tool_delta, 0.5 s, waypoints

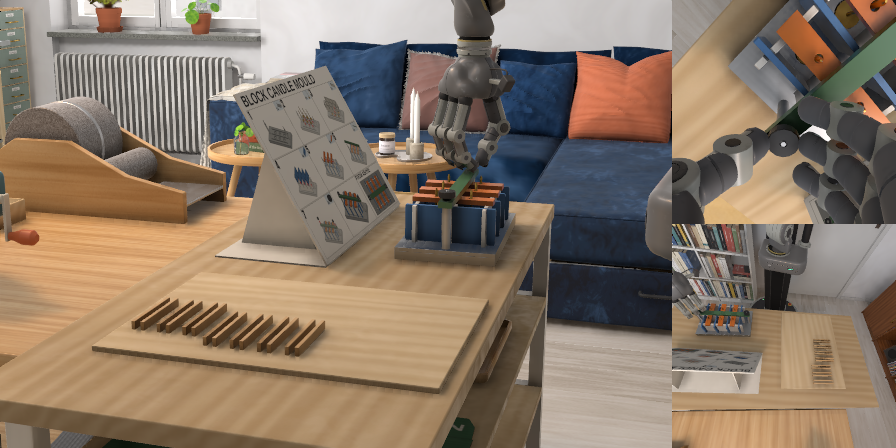R 238 358 1825, 0 100 0, -89 0 -46, 22, tips 0 -24 176, 30 19 178, 0 21 178, -30 19 178. Camera 1264, 0 26 97, 100 1 0

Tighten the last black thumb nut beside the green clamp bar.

R500499500500500564482t500520492i500490497m500486495r500490497
